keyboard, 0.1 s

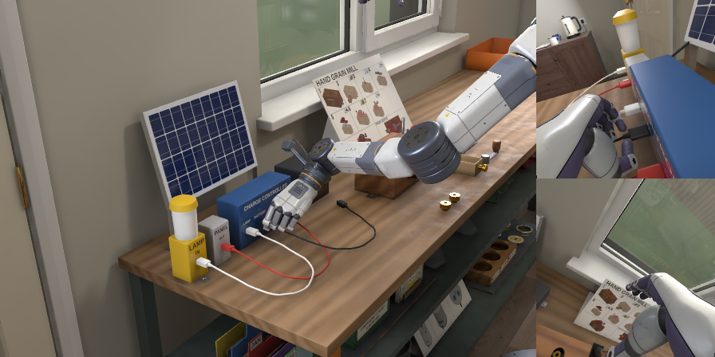R 289 240 1732, 0 100 0, -73 0 68, 96, tips 15 -12 123, 21 106 124, 4 106 125, -13 107 122, -28 104 102. L -20 715 1359, -41 91 8, 50 15 85, 5, tips 17 -32 106, 18 -62 108, 6 -43 71, -10 -41 63, -22 -39 57. Base. Camera 751, -2 39 92, 100 4 0

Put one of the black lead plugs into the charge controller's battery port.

L> x1 thumb 0 -1 0 middle 0 0 2 little 1 0 2
